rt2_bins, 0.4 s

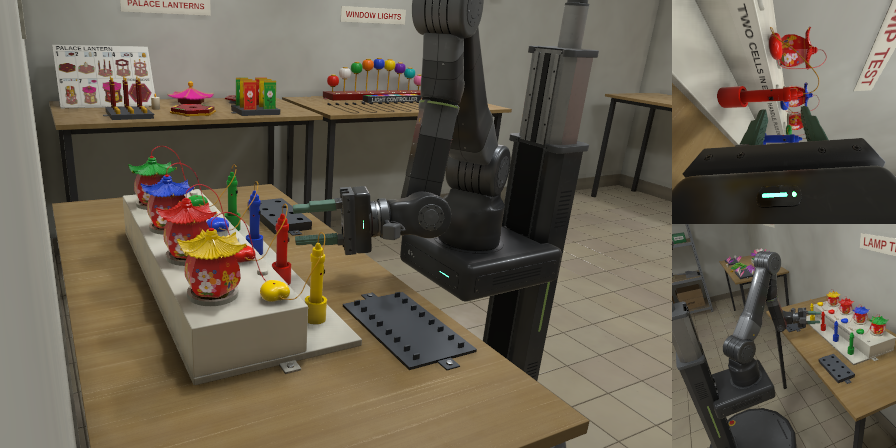R 566 121 112, 92 -38 -10, 9 -4 100, 48. Base. Camera 977 973 460, -46 -82 -34, -88 48 5

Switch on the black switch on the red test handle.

0 137 138 128 128 128 134 144 128 128 128
